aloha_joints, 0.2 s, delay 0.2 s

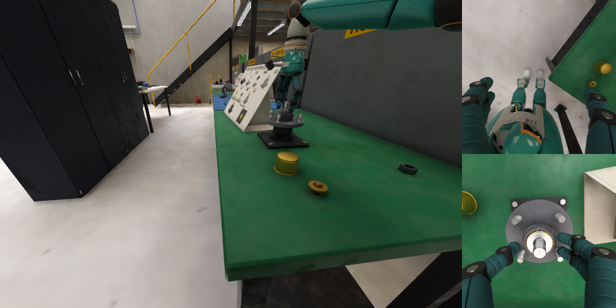R joints 58 79 -37 70 85 -98 35, 475 -538 129, -1 1 -100, 84 -53 -1, 53, tips 0 -36 145, 12 34 147, -12 34 147. L joints 124 31 -72 86 -63 97 -5, 366 -65 320, 0 0 -100, 0 -100 0, 126, tips 0 75 145, 12 -74 147, -12 -74 147. Torso joints 481. Camera 179 -58 215, 69 -56 -45, -63 -78 0
[2.171, 0.541, -1.261, 1.507, -1.091, 1.686, -0.085, 1.00, 0.000, 0.075, 0.145, 0.012, -0.074, 0.147, -0.012, -0.074, 0.147, 1.012, 1.381, -0.645, 1.219, 1.486, -1.717, 0.614, 0.42, 0.000, -0.036, 0.145, 0.012, 0.034, 0.147, -0.012, 0.034, 0.147, 0.481]

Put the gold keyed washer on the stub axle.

[2.171, 0.542, -1.261, 1.508, -1.091, 1.686, -0.085, 1.00, 0.000, 0.075, 0.145, 0.012, -0.074, 0.147, -0.012, -0.074, 0.147, 1.037, 1.388, -0.640, 1.215, 1.487, -1.746, 0.613, 0.42, 0.000, -0.036, 0.145, 0.012, 0.035, 0.147, -0.012, 0.035, 0.147, 0.481]
